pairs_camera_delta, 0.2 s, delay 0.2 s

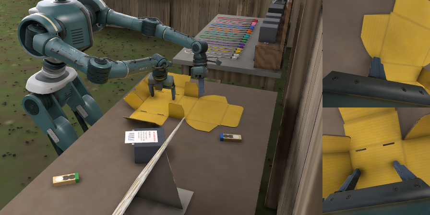R 9 -58 1661, 11 67 74, 95 16 -28, 96. L 194 -79 1664, 7 97 23, -33 24 -91, 0. Base. Camera 747, 1 -88 -47

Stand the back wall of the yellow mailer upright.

R: position x=-2 y=+8 z=+5 rotation rx=-0.3 ry=-0.2 rz=+0.0 grip=+1 | L: position x=-17 y=-20 z=-6 rotation rx=+0.0 ry=+0.7 rz=+0.4
